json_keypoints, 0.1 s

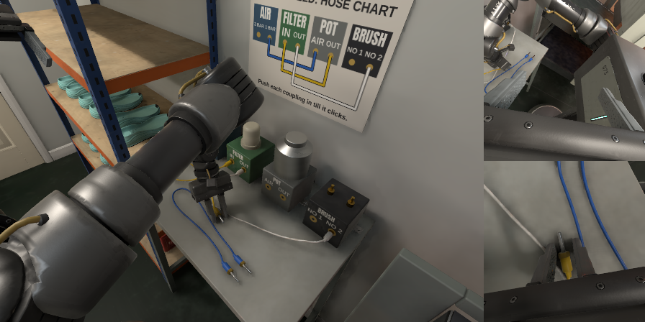R 478 -238 15, -25 -35 -90, -82 58 0, 26. L 321 75 462, -24 -83 -50, -96 13 24, 110. Camera 82 -489 631, 69 31 -66, 43 -90 2
{"right": {"points": [507.1, -195.5, 123.5, 496.2, -251.2, 15.4, 459.0, -225.0, 15.2]}, "left": {"points": [349.7, 175.4, 522.0, 258.2, 84.1, 478.2, 383.1, 66.7, 446.5]}}

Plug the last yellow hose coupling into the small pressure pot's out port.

{"right": {"points": [510.8, -190.7, 123.4, 499.9, -246.3, 15.2, 462.7, -220.1, 15.0]}, "left": {"points": [349.8, 175.7, 521.9, 258.3, 84.3, 478.2, 383.2, 67.0, 446.5]}}
